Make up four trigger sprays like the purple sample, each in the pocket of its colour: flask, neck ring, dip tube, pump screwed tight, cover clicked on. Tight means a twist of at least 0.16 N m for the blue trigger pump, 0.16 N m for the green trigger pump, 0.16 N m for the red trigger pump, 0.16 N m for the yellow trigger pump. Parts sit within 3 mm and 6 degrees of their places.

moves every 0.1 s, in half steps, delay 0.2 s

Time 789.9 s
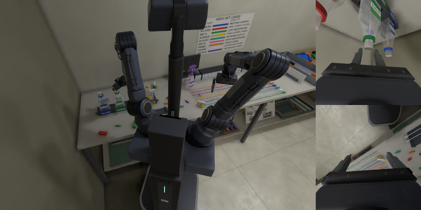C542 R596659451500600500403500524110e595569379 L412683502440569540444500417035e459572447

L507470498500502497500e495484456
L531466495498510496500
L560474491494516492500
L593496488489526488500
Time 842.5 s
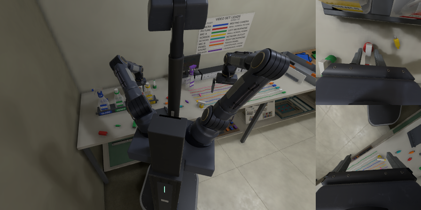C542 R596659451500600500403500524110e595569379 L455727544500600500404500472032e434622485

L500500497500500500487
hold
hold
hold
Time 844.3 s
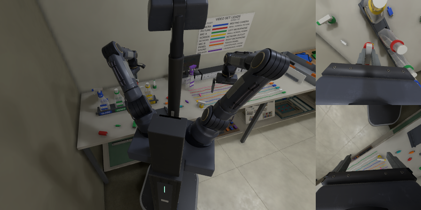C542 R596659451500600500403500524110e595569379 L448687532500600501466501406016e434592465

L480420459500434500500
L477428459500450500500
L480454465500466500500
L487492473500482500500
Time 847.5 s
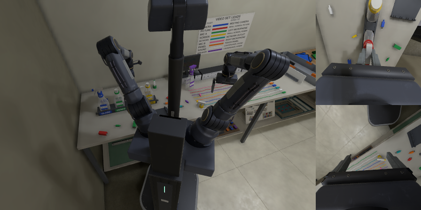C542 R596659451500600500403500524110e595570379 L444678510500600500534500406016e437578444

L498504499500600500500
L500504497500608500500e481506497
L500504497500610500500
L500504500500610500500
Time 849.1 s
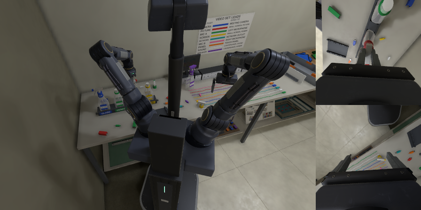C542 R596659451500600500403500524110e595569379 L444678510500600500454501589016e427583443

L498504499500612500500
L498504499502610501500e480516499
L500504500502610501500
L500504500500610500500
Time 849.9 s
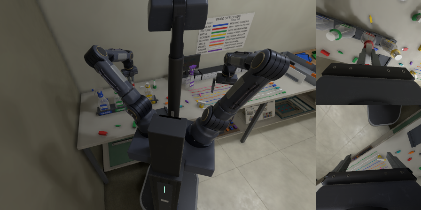C542 R596659451500600500403500524110e595569379 L444678510500600500591500541016e419589443

L500504500500530500527
L500504500500514500500
hold
hold
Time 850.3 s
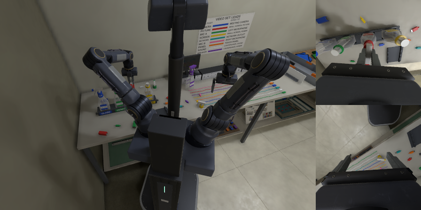C542 R596659451500600500403500524110e595569379 L444678510500600500600500502016e416591443

L500500497500500500500
hold
hold
L500502500
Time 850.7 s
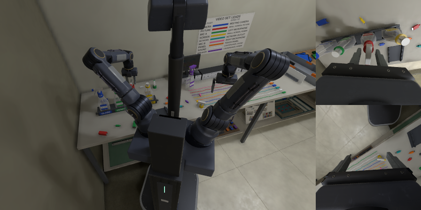C542 R596659451500600500403500524110e595569379 L444679510500600500600500499043e416591443

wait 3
L501486498500492500500
L501470498500482500500
L501466498502462501500
L500474500500440500500
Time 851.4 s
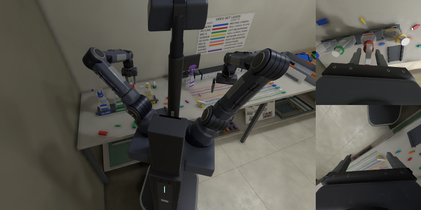C542 R596659451500600500403500524110e595569379 L444678510500600500600500502043e416590443

L500484500500414500500
L500494497500394500500
L500498497500384500500e518486497
L501502498500384500500
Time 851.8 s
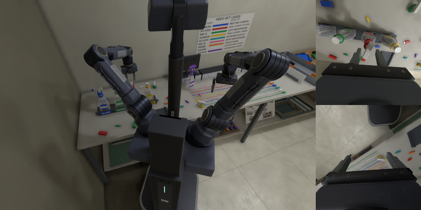C542 R596659451500600500403500524110e595569379 L444672510500600500590500543043e421586441

L500502500500380500500
L501500498500380500500
L500500497500382500500
L498502499500382500500
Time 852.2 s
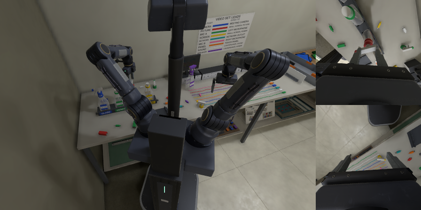C542 R596659451500600500403500524110e595569379 L444671510500600500525500597043e425583441

L500502500500382500500e510494501
L501502498500384500500
L501502498500380500500
L500500500500382500500
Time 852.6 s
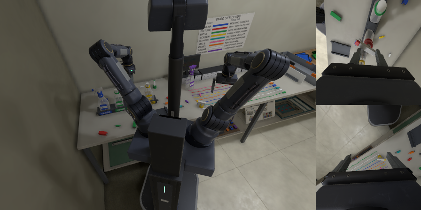C542 R596659451500600500403500524110e595569379 L444671510500600500442501582043e428581441

L500500500500380500500
L500502497500380500500
L500502497500382500500
L500502500500382500500e506496500
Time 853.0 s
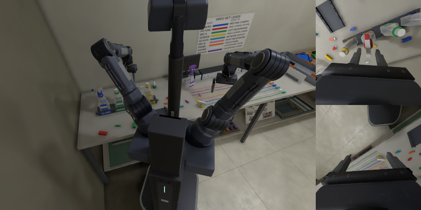C542 R596659451500600500403500524110e595569379 L444671510500600500400500507043e431579441

L500500500500380500500
L500502497500382500500
L501502498500384500500
L500502500500380500500
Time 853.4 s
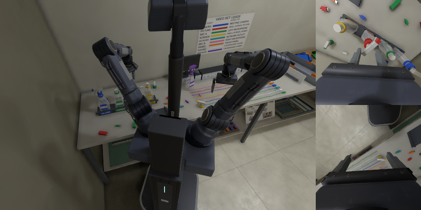C542 R596659451500600500403500524110e595569379 L444671510500600500432500427043e434578441

L500500500502380501500
L500500497502382501500
L500502497500380500500
L500504500501386498500e502500501
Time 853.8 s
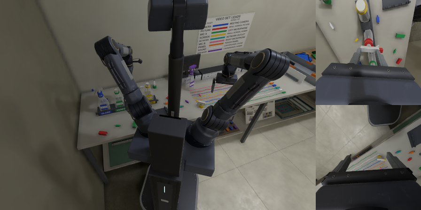C542 R596659451500600500403500524110e595569379 L444671510500600500511500401043e436577441

L500510500500402500500
L500520497500424500500
L501528498500452500500
L498532499500472500500
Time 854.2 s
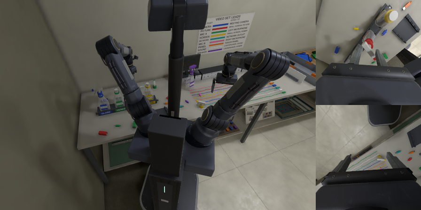C542 R596659451500600500403500524110e595569379 L443672510500600500580500440043e437576442

L498526499
L501516498502496501465
L501508498
hold
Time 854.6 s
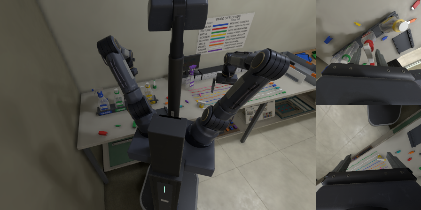C542 R596659451500600500403500524110e595569379 L444678510500600500592500462043e438577445

hold
hold
hold
hold
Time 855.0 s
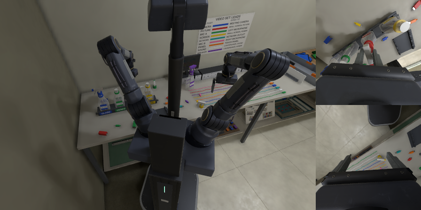C542 R596659451500600500403500524110e595569379 L444679510499600500593501463018e438577445

hold
L500500500500524500500
L500502500500552500500
L498502499500578500500
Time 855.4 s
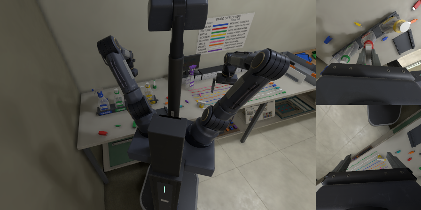C542 R596659451500600500403500524110e595569379 L444679510499600500592501460017e438577445

L498502499500598500500
L500502497500606500500
L501502498500612500500
L500502500500612500500e483508496
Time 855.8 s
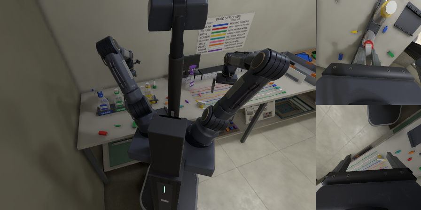C542 R596659451500600500403500524110e595569379 L444679510500600500552500415017e436578445

L500502500500610500500
L498502499500610500500
L500502497500612500500
L501502498500610500500
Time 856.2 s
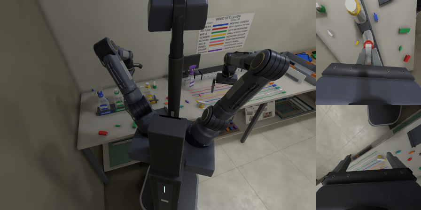C542 R596659451500600500403500524110e595570379 L444679510500600500472500404017e433579444

L500502500500610500500
L500502500500612500500e480508499
L498502499500610500500
L500502497500610500500
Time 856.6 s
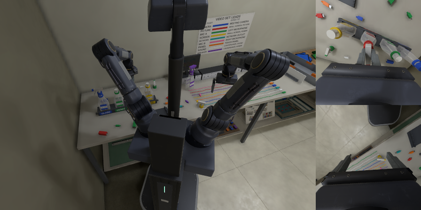C542 R596659451500600500403500524110e595570379 L444679510501600500411500455017e431581444

L501502498502612501500
L501502498502610501500
L500502500500610500500e481512497
L500502500500610500500
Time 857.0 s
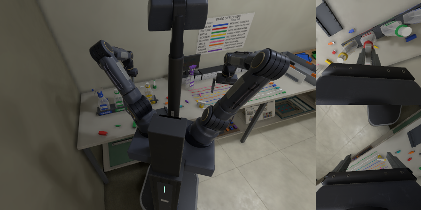C542 R596659451500600500403500524110e595569379 L444679510500600500406500535017e428582444

L498502499500610500500
L498502499500592500500
L500502500500570500500
L500502500500550500500e489508498
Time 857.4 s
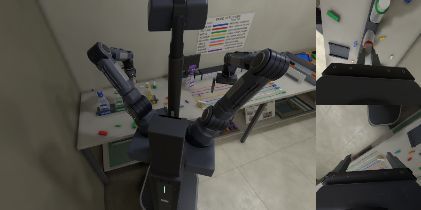C542 R596659451500600500403500524110e595569379 L444679510500600499459501591017e424585444

L501502498500530500519
L500502497501514498500
hold
hold
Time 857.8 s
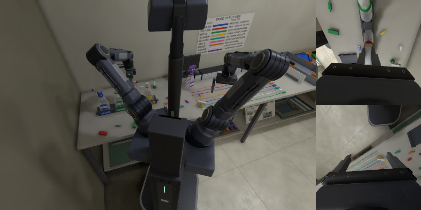C542 R596659451500600500403500524110e595570379 L444679510500600499491501600017e422587444

L500500500500500500500
L500500500
L501498498
L501486498500492500500
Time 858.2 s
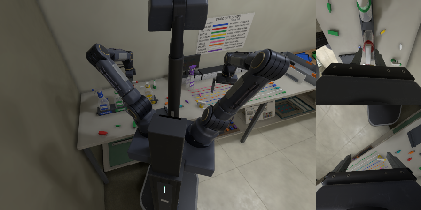C542 R596659451500600500403500524110e595570379 L444679510500600499492501600036e422586444

L501472498502482501500
L498468499502462501500
L500474500500440500500
L500484500500416500500
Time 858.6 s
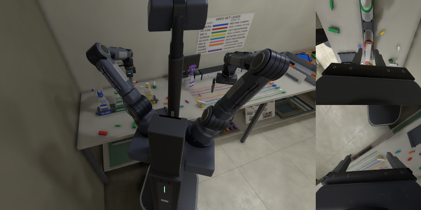C542 R596659451500600500403500524110e595570379 L444675510500600500482500598036e423585442

L501494498500398500500
L500500497500390500500e511492499
L500502497500388500500
L498502499500388500500
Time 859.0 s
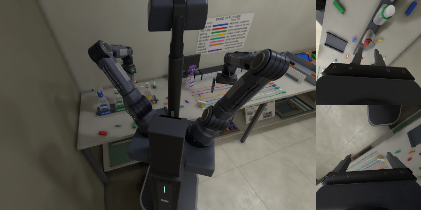C542 R596659451500600500403500524110e595570379 L444672510500600500426500567036e427582441

L500500500500388500500
L500500500500388500500
L501502498501388498500
L501502498500388500500e507494498
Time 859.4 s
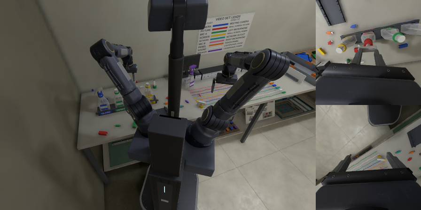C542 R596659451500600500403500524110e595569379 L444672510500600500401500489036e430580441

L498502499500388500500
L500502500500388500500
L501502498500392500500
L501510498502406501500
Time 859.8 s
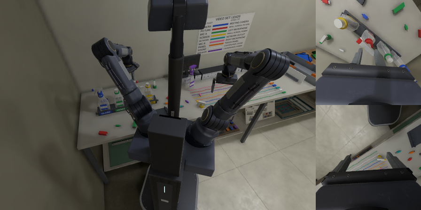C542 R596659451500600500403500524110e595569379 L444672510500600500441500420036e432579441

L498518499502426501500
L498528499500452500500
L501532498500472500500
L501528498
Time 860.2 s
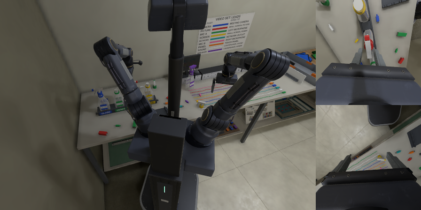C542 R596659451500600500403500524110e595569379 L443674510500600500500500400036e434578442

L500516497500498500472
L498508499501500498500
hold
L500502500500500500500
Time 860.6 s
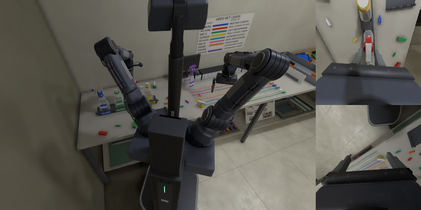C542 R596659451500600500403500524110e595569379 L444679510500600500508500400033e434579444

hold
L501500498
hold
hold
hold
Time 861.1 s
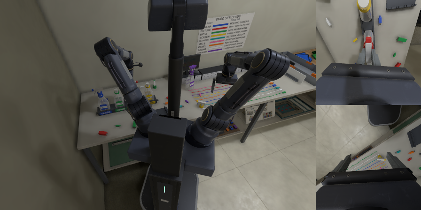C542 R596659451500600500403500524110e595569379 L444679510500600500509500400017e434579445

L498502499500524500500e491504498
L498502499500550500500
L498502499500580500500
L501502498500600500500
